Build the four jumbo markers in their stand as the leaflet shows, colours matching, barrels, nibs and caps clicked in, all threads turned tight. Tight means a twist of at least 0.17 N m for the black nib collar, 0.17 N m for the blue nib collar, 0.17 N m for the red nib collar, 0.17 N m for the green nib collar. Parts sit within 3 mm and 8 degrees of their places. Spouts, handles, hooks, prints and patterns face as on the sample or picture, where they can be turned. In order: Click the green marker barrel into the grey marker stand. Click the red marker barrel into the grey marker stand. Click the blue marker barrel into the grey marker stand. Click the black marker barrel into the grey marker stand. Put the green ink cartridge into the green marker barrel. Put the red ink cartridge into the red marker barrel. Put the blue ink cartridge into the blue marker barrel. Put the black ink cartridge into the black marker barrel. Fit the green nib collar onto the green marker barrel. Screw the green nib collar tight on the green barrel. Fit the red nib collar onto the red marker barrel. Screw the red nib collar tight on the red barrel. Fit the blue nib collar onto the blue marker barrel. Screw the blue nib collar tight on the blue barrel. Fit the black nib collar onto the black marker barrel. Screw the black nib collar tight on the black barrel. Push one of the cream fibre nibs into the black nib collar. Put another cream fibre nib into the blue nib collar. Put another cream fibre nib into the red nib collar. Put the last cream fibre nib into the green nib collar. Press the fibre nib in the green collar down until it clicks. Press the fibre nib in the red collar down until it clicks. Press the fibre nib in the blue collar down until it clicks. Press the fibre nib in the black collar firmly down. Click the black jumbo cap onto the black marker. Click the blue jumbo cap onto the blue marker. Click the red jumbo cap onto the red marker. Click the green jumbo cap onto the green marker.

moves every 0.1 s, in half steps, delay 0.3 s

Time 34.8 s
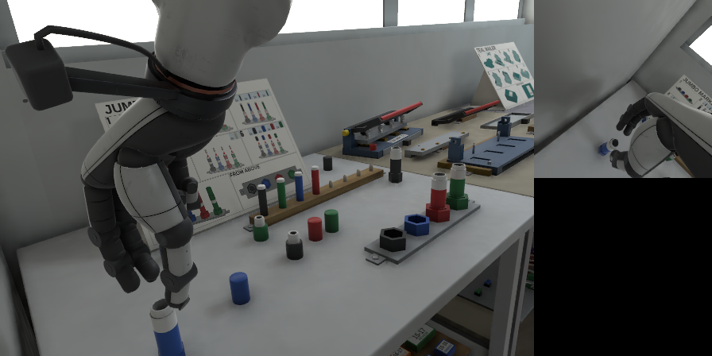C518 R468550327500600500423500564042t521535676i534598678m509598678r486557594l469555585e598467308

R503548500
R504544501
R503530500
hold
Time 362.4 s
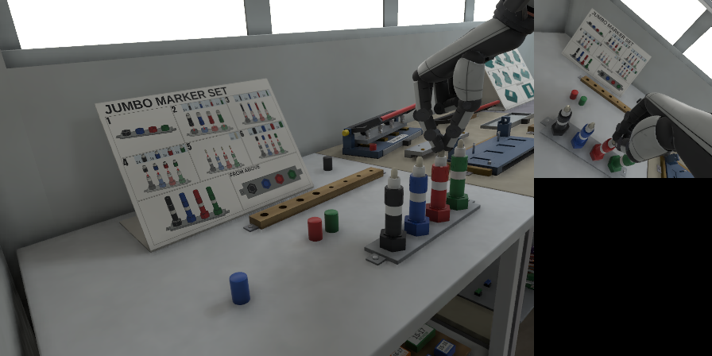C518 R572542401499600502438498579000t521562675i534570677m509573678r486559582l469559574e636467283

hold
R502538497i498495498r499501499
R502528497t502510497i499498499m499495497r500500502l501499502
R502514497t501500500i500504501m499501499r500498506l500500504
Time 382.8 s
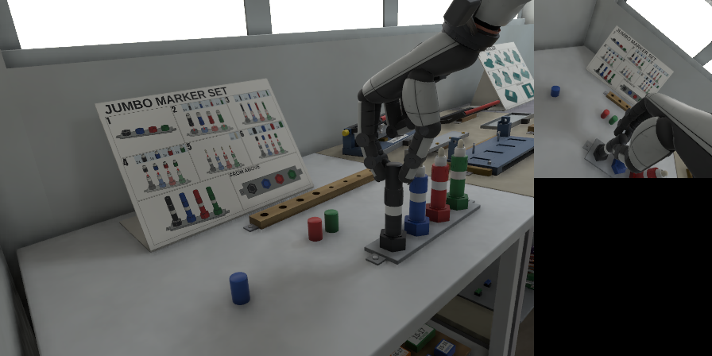C518 R544545379498600501436498577014t521547676i534582678m508582677r485561579l469560572e647467289

Rt500499500i500502500m500502500
Rt500498500i500503500m500502500
Rt500493500i500510500m500510500r500500504l501498504
Rt500494500m501511500r500498505l500498504
Rt500498500i500505500m501506500r500497509l501497508
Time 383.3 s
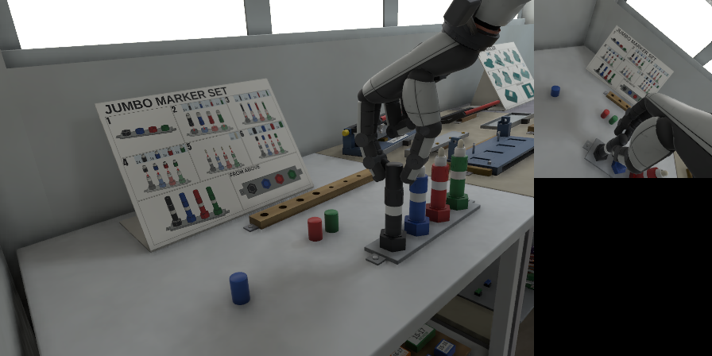C518 R544545379498600501436498577019t521544676i534585678m508584678r485561579l469560572e647467289

Rr500498507l500499505
Rr500500505l500500504
Rr500500503l501500502
Rr500500503l501500502
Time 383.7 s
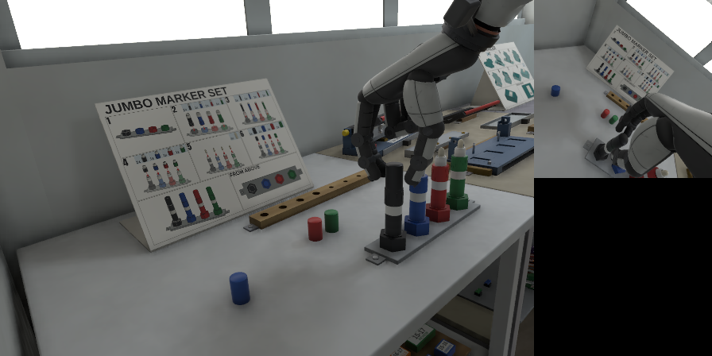C518 R544545379498600501436498577034t521539676i534594678m509594678r486558588l469556579e647467289

Rl501500502
Rr500499502
R502494501t500496500i500504500m500504500l501499502
R500482500
R492468497
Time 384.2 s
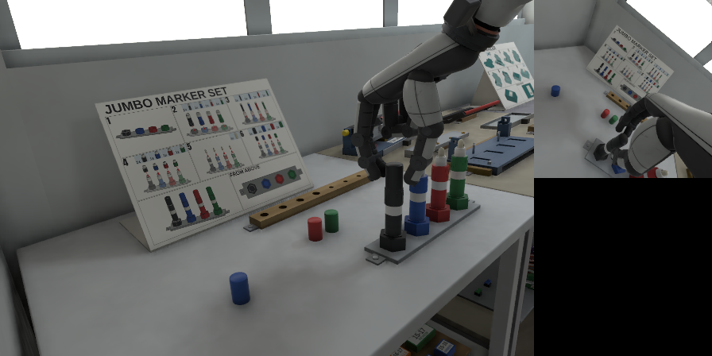C518 R544545379498600501436498577033t521539676i534594678m509594678r486558593l469556583e647467289

R480458493500498500500
R456470482500496500500
R423500469500494500500
R400528460500492500500
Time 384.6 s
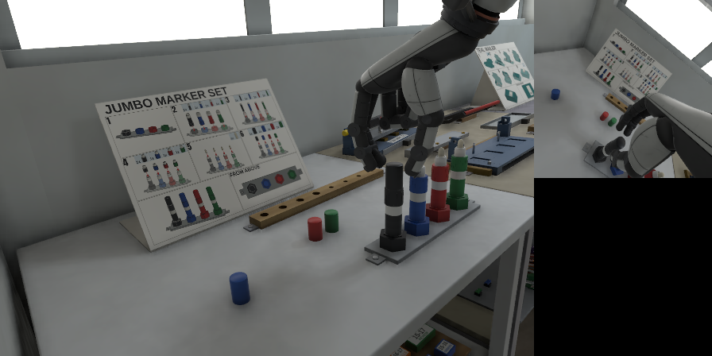C518 R543540379498600501436498577040t521536676i534597678m509598678r486557594l470555584e647467289

R395538456498490499500
R395540456500490500500
R395544456499490502500
R395546456499490502500
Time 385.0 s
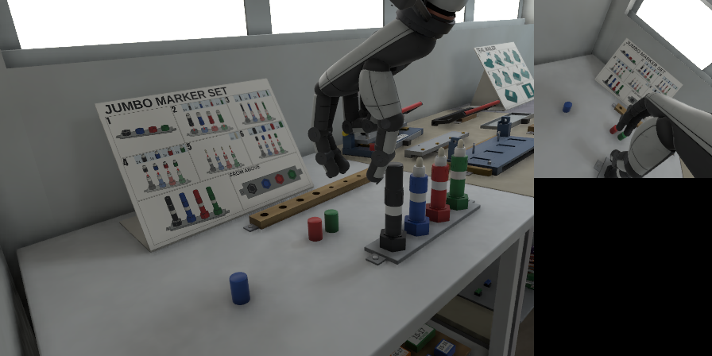C518 R525541372499600501432499574041t521535676i534598678m509598678r486557594l470555584e642465298

R397546457499490502500
R406546459499490504500
R419544464499492504500
R439536474
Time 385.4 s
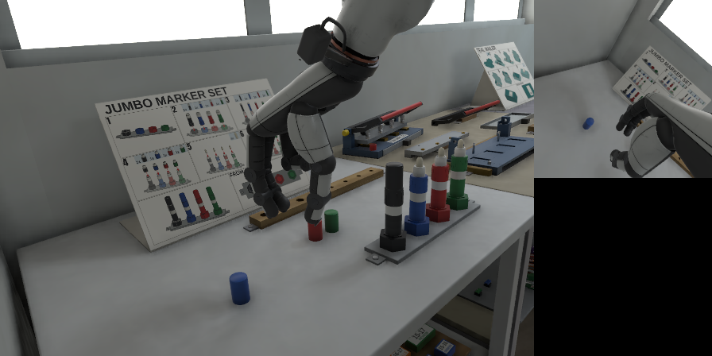C518 R499552361501600501426500568041t521535676i534598678m509598678r486557594l470555584e621463310

R464526485
R486514495500498503500
R497504498
hold
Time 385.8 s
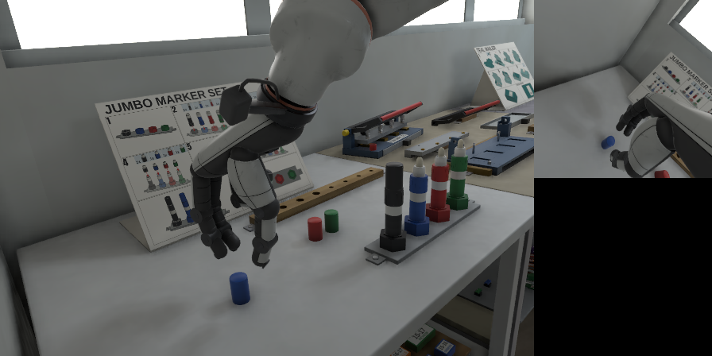C518 R485560355501600500424500565041t521535676i534598678m509598678r486557594l470555584e608465313

R502500501499500502500
hold
hold
R503508500
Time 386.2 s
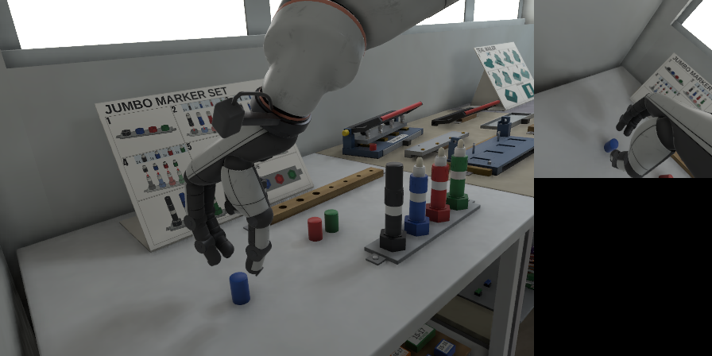C518 R484561355500600500423500564041t521535676i534598678m509598678r486557594l470555584e608465313

R503520500
R503534500
R503542500
R503536500
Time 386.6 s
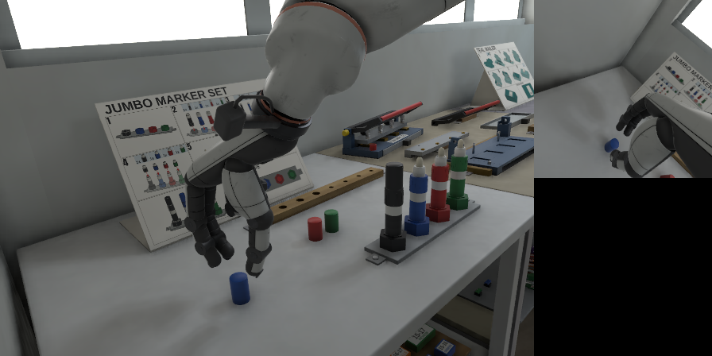C518 R484563355500600500423500564041t521535676i534598678m509598678r486557594l470555584e607465313

R503522500
R503508500
hold
hold
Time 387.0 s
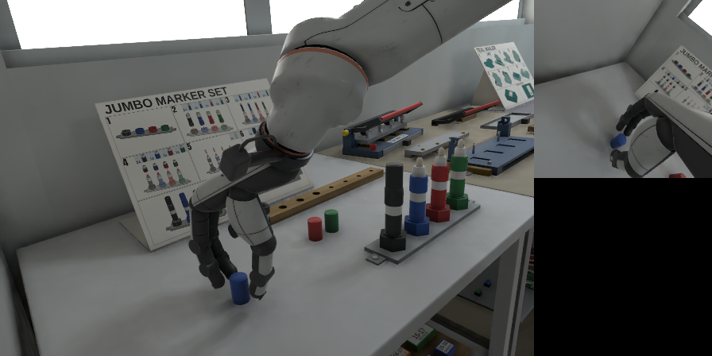C518 R484571355500600500423500564041t521535676i534598678m509598678r486557594l470555584e605466314

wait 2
Rt500505500i500494500m500495500
hold
Rt500504500i500494500m500495500
Rt500503500i500494500m500495500
Rt500503500i500494500m500495500
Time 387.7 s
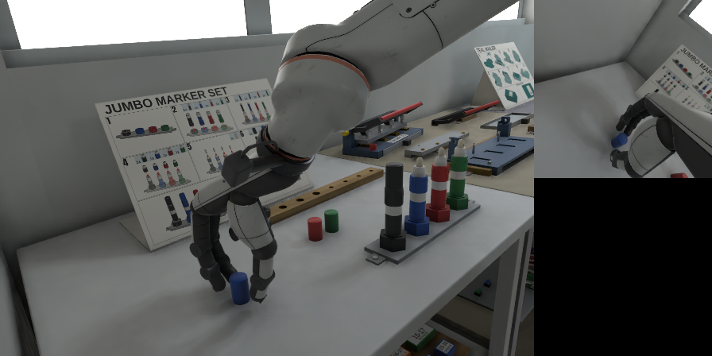C518 R484571355500600500423500564038t521537676i534596678m509596678r486557594l470555584e605466314

Rt500503500i500494500m500495500
Rt500503500i500494500m500495500
Rt500504500i500494500m500495500
Rt500499500i500498499m500495500
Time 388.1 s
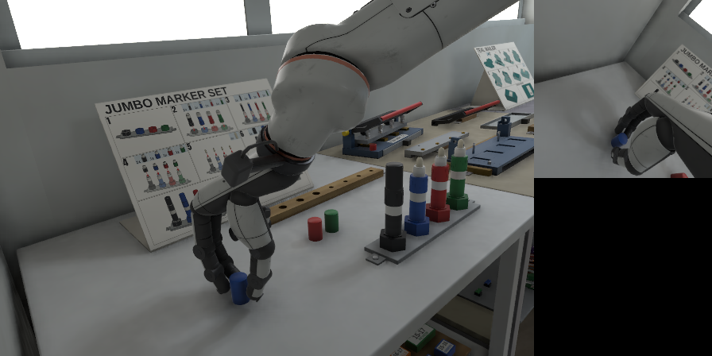C518 R484571355500600500423500564024t521542676i534586678m509588678r486557594l470555584e605466314

Rm500495500
Rt501508498i499495498m500498498
Rt502523494i498488497m500494496r500501496l500501497
Rt502525493i498488497m500493496r500500496l501500496
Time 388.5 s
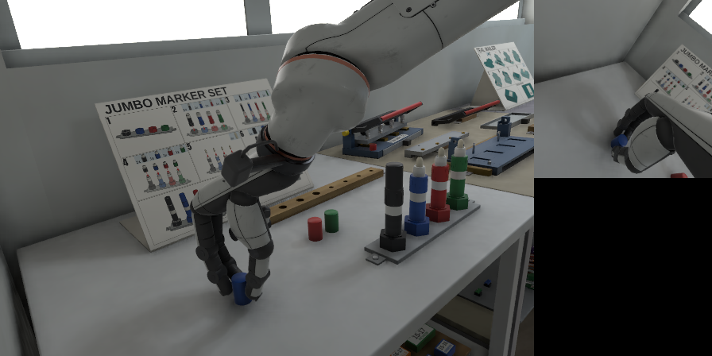C518 R484571355500600500423500564018t521543677i534582679m509583678r486557594l470555584e605466314

Rt503524493i497487496m499490496r500500496l501501496
Rt503525492i497486495m499489495r500500496l501501496
Rr500501496
Rm500488495r500501496l500501497
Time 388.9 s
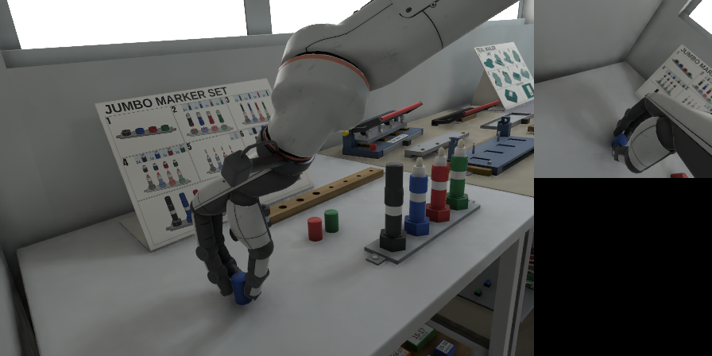C518 R484571355500600500423500564014t521546676i534580678m509583677r486557591l470556582e605466314

Rt504526491r500501496l500501497
hold
R503496500r500501496l500501497
R503488500
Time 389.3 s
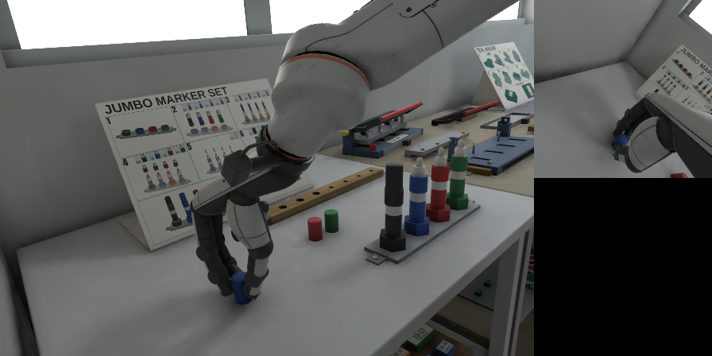C518 R484571355500600500423500564013t520546676i535580678m509583678r486558585l470558577e605466314

R503470502
R508452503i496486494m499488494r499502498l500501499
R520436510
R538428519
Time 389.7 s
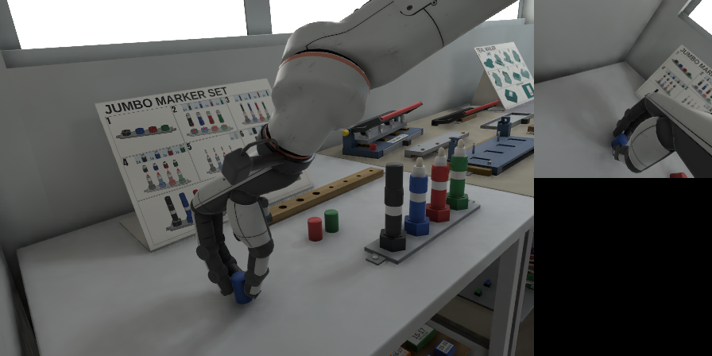C518 R484570355500600500423500564013t520546676i535580678m509583678r486558581l469559573e606465313

R558424529t505527490i496485494m499487494r500502499
R575430537t506531488i496483493m499486493
R586438542t506534487i495481492m499484492
R592444544
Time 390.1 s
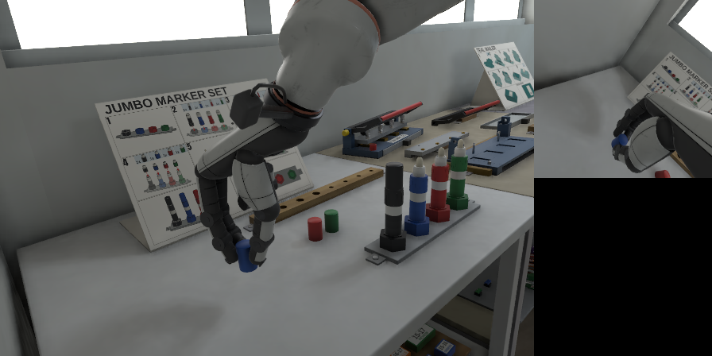C518 R490556358499600500423499564013t520546676i534580678m508583677r486560580l469560573e617463311

R593450546
R595452547
R597456548
R597456548
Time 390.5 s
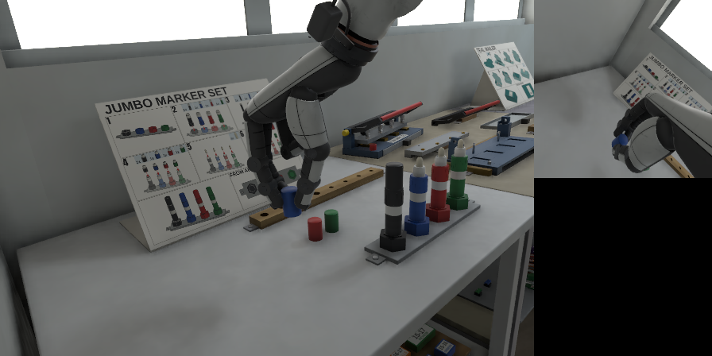C518 R509542367498600500423499564013t521547676i533580678m507582677r486561579l469560573e632463305

R598456549
R598458549
R597466548
R594474548
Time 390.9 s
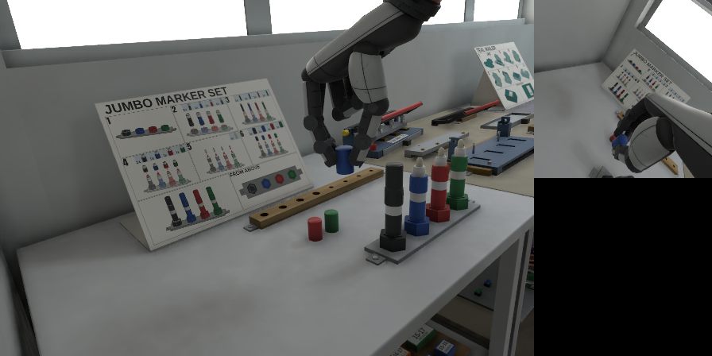C518 R527534376498600500423499564013t521547676i533580678m507582677r486561579l469560573e640464298

R581490541
R563508533
R542520521
R520522510
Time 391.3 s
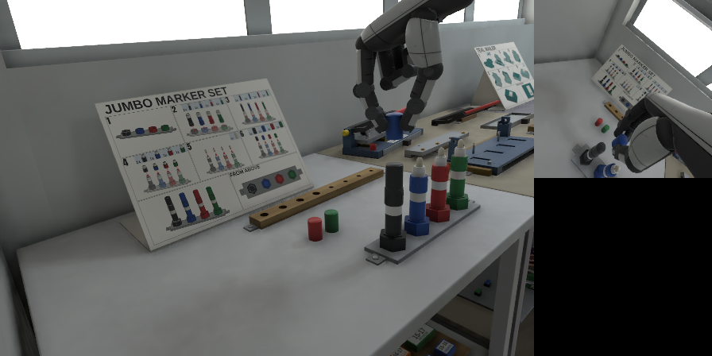C518 R550526387498600500423498564013t521547676i533580678m507582677r486561579l469560573e641467286

R509518504
hold
Rt504534487i497480492m501485493
hold
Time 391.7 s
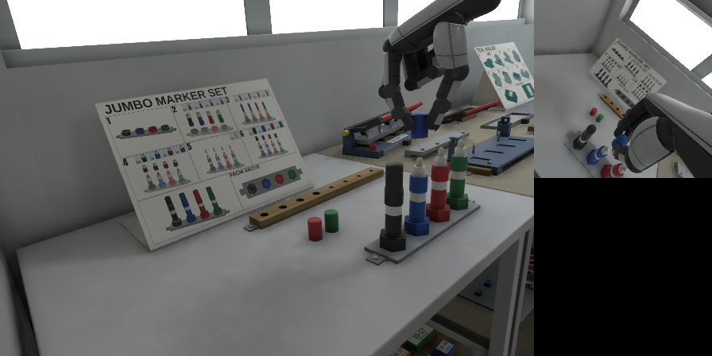C518 R558529391499600500423499564013t521547676i533580678m507582677r486561579l469560573e640467285

hold
R501508498
R500518497t505531488i495483493m498486493
R501534496500500503500t504524492i495486495m498489495l500500499
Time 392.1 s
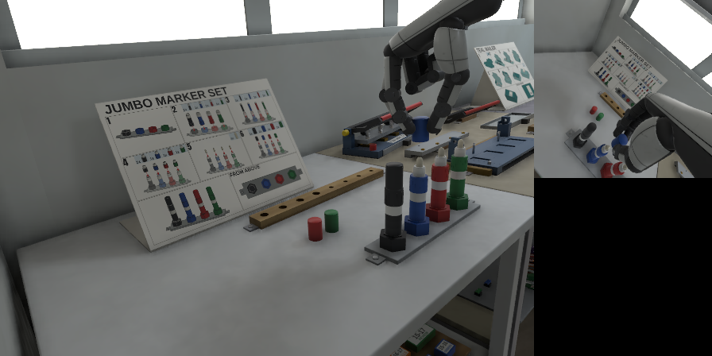C518 R558530391500600500423500564013t520547676i535579678m510583678r486561579l469560573e640467285

R500542493
R501538496500500503500
R501528498t505525492i496484494
R502518501i497484493m500489495
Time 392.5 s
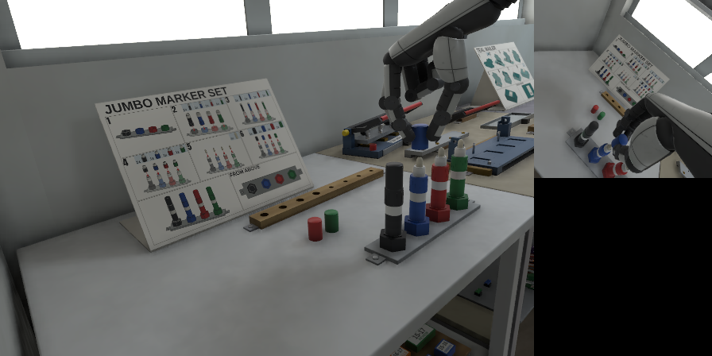C518 R558535390499600500423499564013t520547676i535579678m508583678r486561579l469560572e640467285

R500512500t505526491
Rt504527491
R503502500
Rt505528490i495484493m500488494
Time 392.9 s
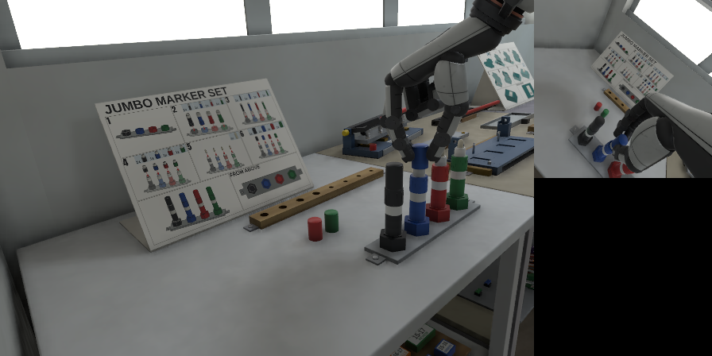C518 R557542390498600500423498564013t520546676i534579678m508582677r486562579l468560572e640467284

Rt505529490i495483493
R500500500t505530489m500487494
R500508500i496482493
R502514501t506531489
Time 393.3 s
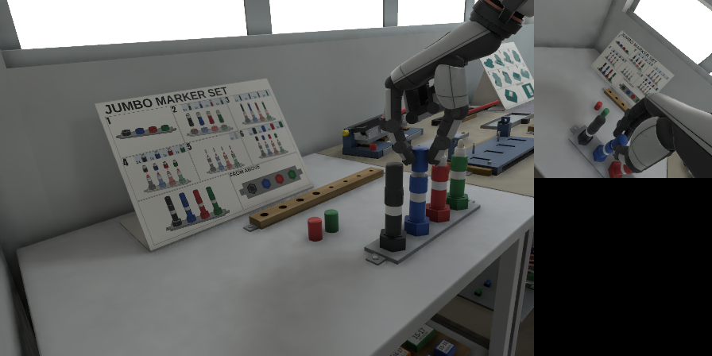C518 R558542390498600501423498564013t520546676i534579678m508582677r486562579l468560572e640467284

R503518500t506532488i496481492m499486494
R503516500
R501522498t505533487i496480491m499486493
R501528498t506534487m499485493
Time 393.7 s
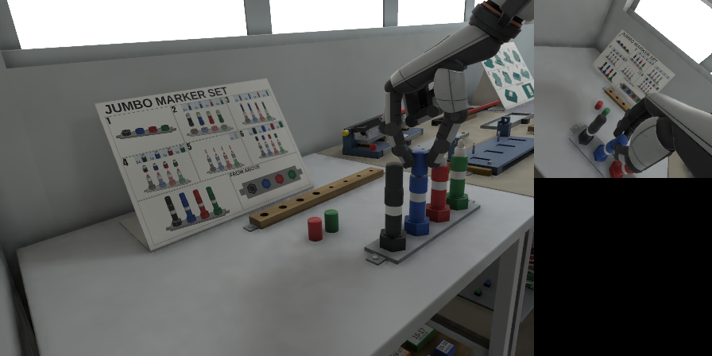C518 R558544390498600500423498564013t521546676i534580678m509582677r486562579l468560572e640467284

R503534500t504535486i496483493m499484492
R504540498
R502540497
hold
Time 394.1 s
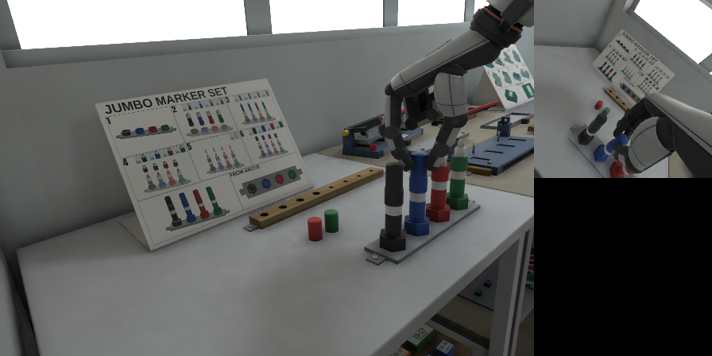C518 R557545390497600501423497564012t521546676i535578677m509582677r486562579l468560572e640467284

hold
R501526498
R501516498
R501508498
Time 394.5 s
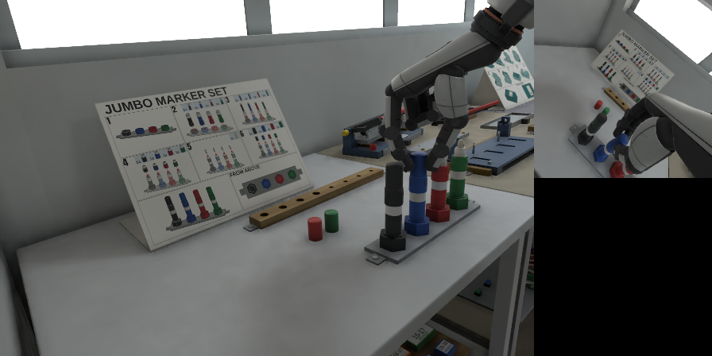C518 R557545390497600502424496564012t520547675i535578677m509582676r486562579l468560572e640467284

R500502500
R500500500
hold
hold
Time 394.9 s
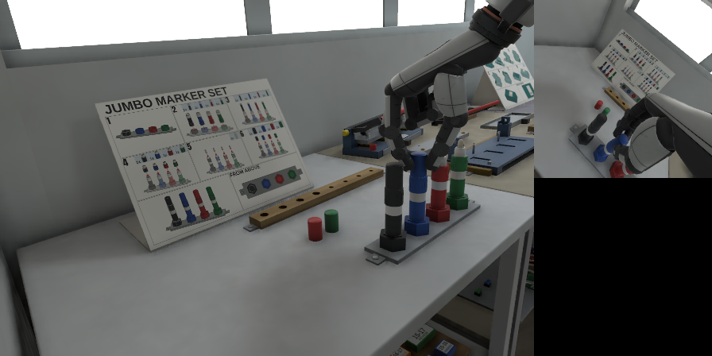C518 R557545390498600501423498564012t520547675i535579677m509582677r486562579l468560572e640467285

Rt502518495i497492497m500492497
Rt500501500i500499500m500499500
Rt500499500i500501500m500501500
Rt500499500i500501500m500502500
Rt500499499i500502499m500502499
Rt500498500i500502500m500503500
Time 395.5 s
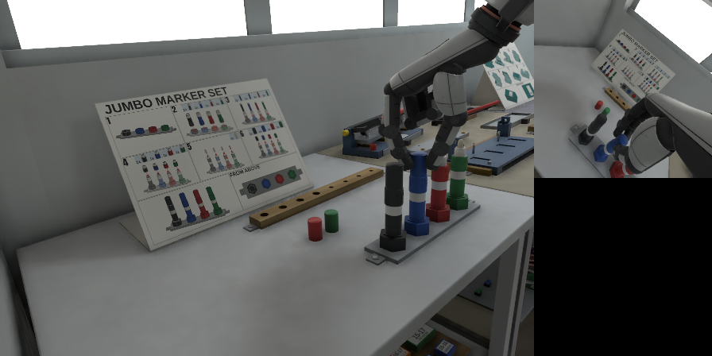C518 R557545390498600501423498564015t520545676i535580678m509583677r486562579l468560572e640467285

Rt501493500i501513500m500509500r500498505l501498505
Rt501494501i499515501m500509501l500499505
Rt501498501i499509501m500505501r500497509l501498506
Ri499501500r500499506l502496505
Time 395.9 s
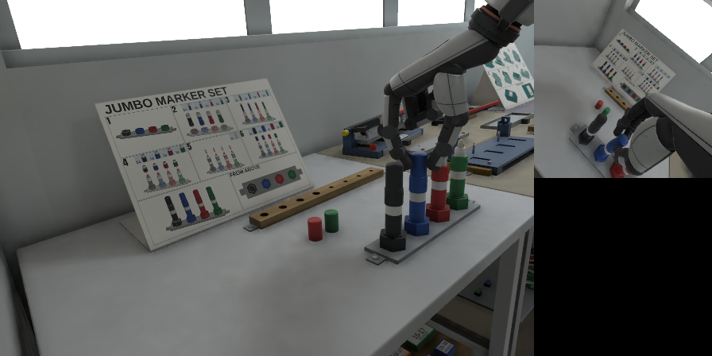C518 R557545390498600500423498564021t520542676i535583677m509587677r486561579l468560572e640467285

Ri499498500r500501505l502497505
Rr500500503l501498504
Rr500500503
Rr500499502l500500502
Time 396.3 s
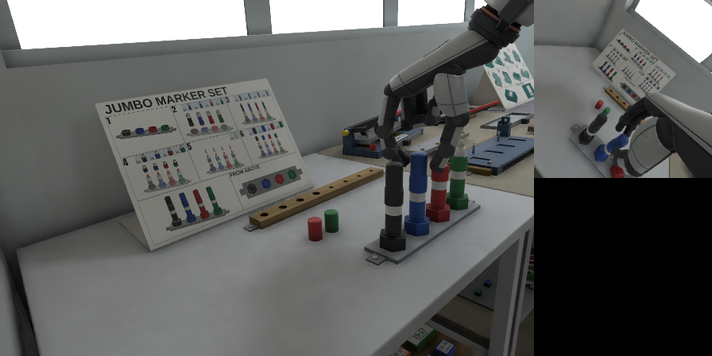C518 R557545390498600500423498564034t521539677i534594678m509594678r486558589l470555580e640467285

Rr500499502
R502492501t501496500i500504500m500504500l500501501
R502480501r500499501
R497462500
R493440500
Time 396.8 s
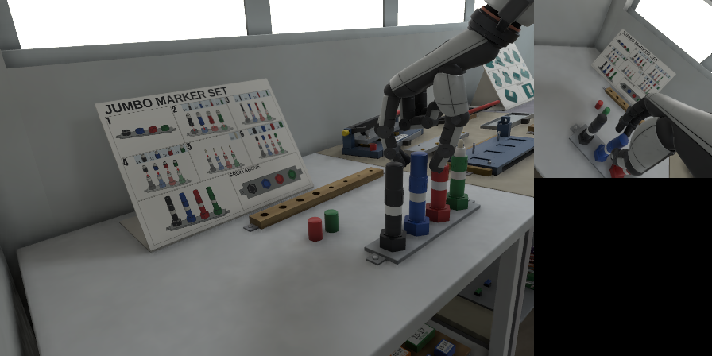C518 R557545390498600500423498564033t521539677i534593678m509594678r486558593l470555584e640467285

R468446503
R426478509
R396516512
R389544511498500499500
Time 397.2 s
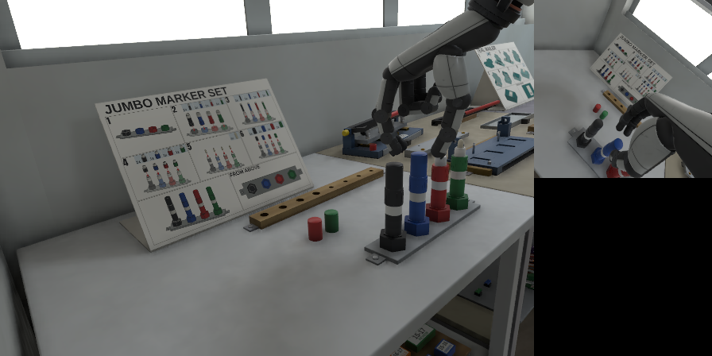C518 R556535390498600501423498564041t522535677i534597678m509597678r486557594l470555584e640467286

R393562509500500500500
R398574508502500501500
R414576508
R434578505
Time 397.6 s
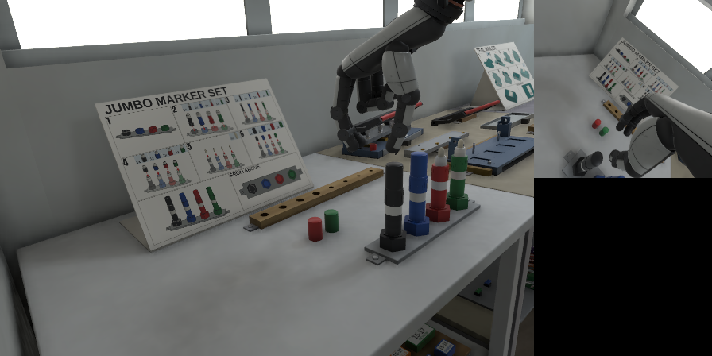C518 R534539392500600500423500564041t522535677i534597678m509598678r486557594l470555584e631463303

R460566503
R483546500
R496526499
R501510498502500501500
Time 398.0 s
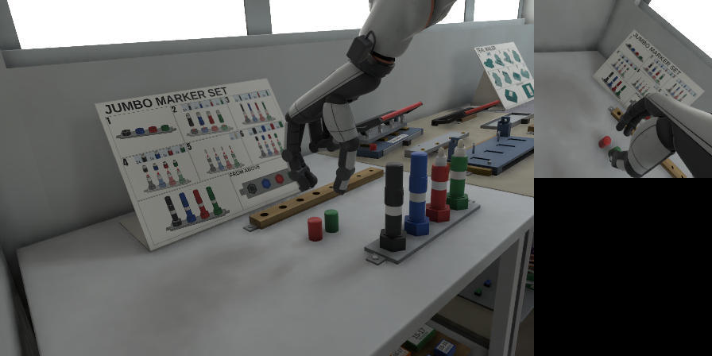C518 R516556394501600500423501564041t522535677i534597678m509598678r486557594l470555584e620463313

R503500500
hold
hold
R503508500
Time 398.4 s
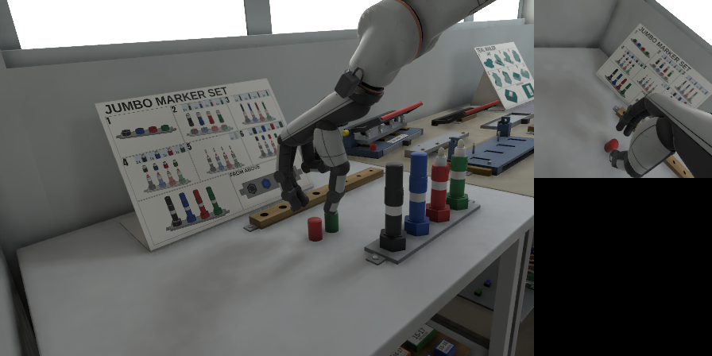C518 R515561394500600500423500564041t522535677i534597678m509598678r486557594l470555584e619463314

R503520500
R503536500
R503542500
R503538500
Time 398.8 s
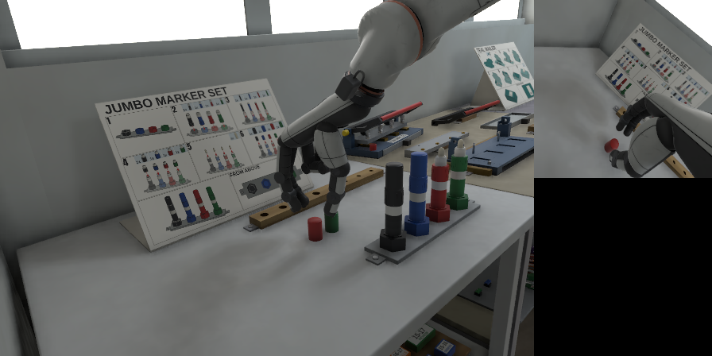C518 R515563394500600501423499564041t522535677i534597678m509598678r486557594l470555584e618463315

R503524500
R503510500
R503502500
R503498500
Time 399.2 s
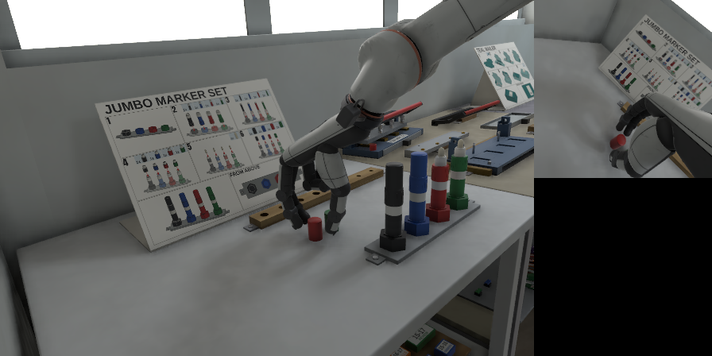C518 R515571394500600500423500564041t522535677i534597678m509598678r486557594l470555584e616464317

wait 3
Rt500507500i500494500m500495500
hold
Rt500506500i500494500m500495500
Rt500505500i500494500m500495500
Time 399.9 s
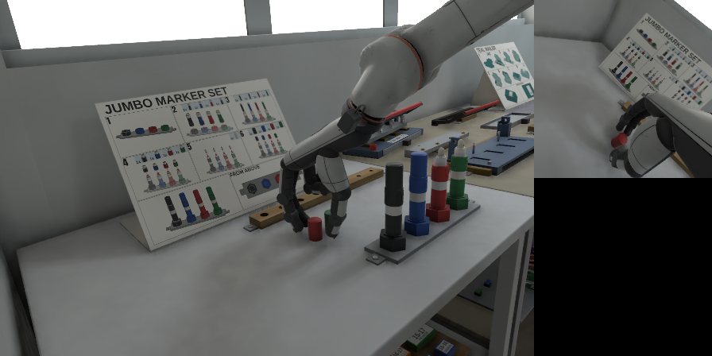C518 R515572394500600501423499564041t522535677i534597678m509598678r486557594l470555584e616464317

Rt500504500i500494500m500495500
Rt500505500i500494500m500495500
Rt499505500i500494500m500495500
Rt499500500i500499500m500495500
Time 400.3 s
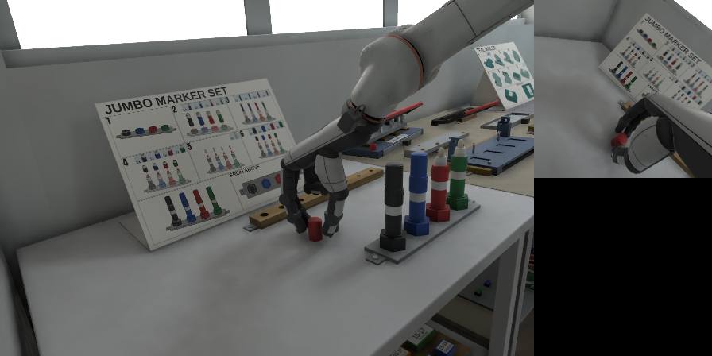C518 R515572394500600501423499564024t522544677i534588678m509590678r486557594l470555584e616464317

Rt500499499m500494500
Rt501510497i499493498m500497498
Rt503525493i498487496m500493496r500501496l501501497
Rt503531490i497485495m500490494r500500496l501501496
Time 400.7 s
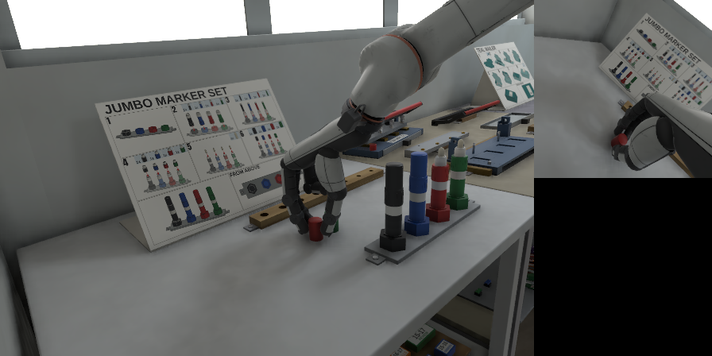C518 R515571394500600501423499564018t521545677i534585679m509584679r486557594l470555584e616464317

Rt504528491r500500496l501501496
Rm499488495r500500496l501501496
Rr500500496
Rr500501496l500501497
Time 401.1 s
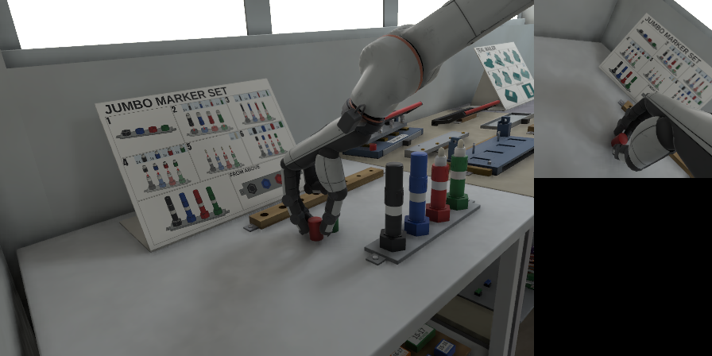C518 R515572394500600501423499564014t520548676i534583679m509584678r486557590l470556581e616464317

Rr500501496l500501497
R503494500
R503486500i497484495r499501496l500501497
R503470500
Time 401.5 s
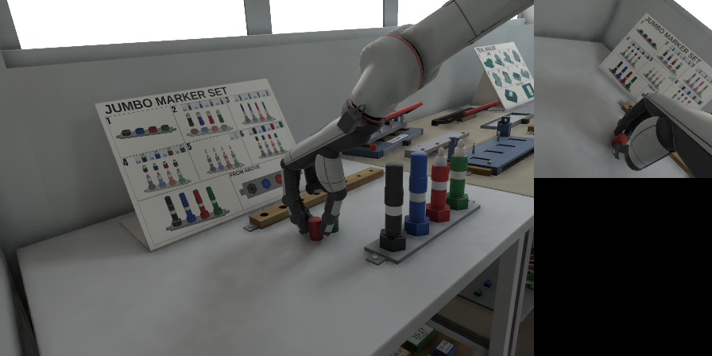C518 R515571394500600501423499564014t521548677i534583679m509584678r486558586l470557577e616464317

R507454500
R520436503t504527490i497484494m500488494r500502498l500501499
R541424506
R560420507t504530489i496483493m499486493r500502499
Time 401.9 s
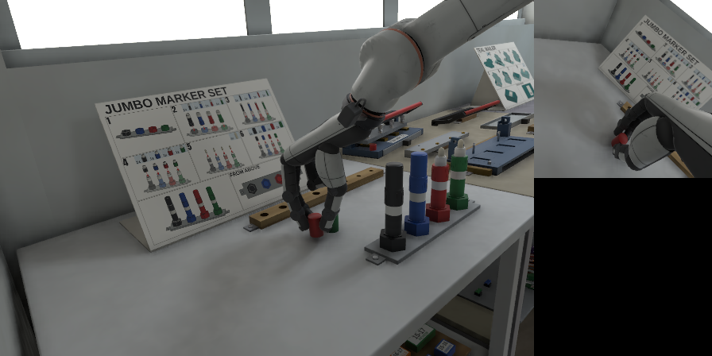C518 R515567394500600501423499564014t521548677i534583679m509584678r486559581l469559573e618463315

R578422509t505534487i496482493m499485493
R589428512t505537485i496480492m499483492
R595436514
R599442515
